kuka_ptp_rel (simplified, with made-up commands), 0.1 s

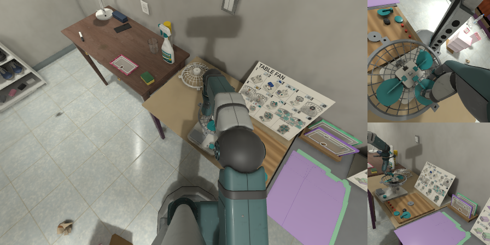R joints -91 61 60 66 -153, 83 637 190, 27 45 -85, -36 -78 -52, 6, tips 15 34 124, 21 58 124, 4 51 125. Torso joints 715. Base. Head 90 65. Camera -60 234 884, 0 42 -91, 100 0 0

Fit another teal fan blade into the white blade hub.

PTP_REL {A1 0.02, A2 -1.69, A3 3.51, A4 -4.13, A5 -0.01}
GRIP(0.0)
